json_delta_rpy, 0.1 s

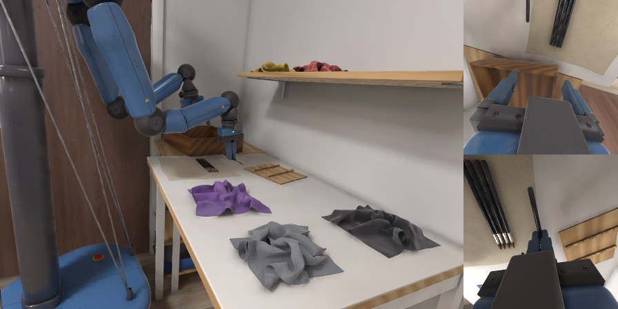R 550 -171 53, 13 0 -99, 99 -6 13, 7. L 489 29 148, 25 -4 -97, -96 14 -26, 94. Base. Camera -46 -1047 336, 55 80 -25, 83 -54 8

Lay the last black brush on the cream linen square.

{"right": {"position": {"x": -16.7, "y": 9.1, "z": -0.2}, "rotation": {"roll": -0.2, "pitch": 1.4, "yaw": -0.9}, "grip": 0.00}}
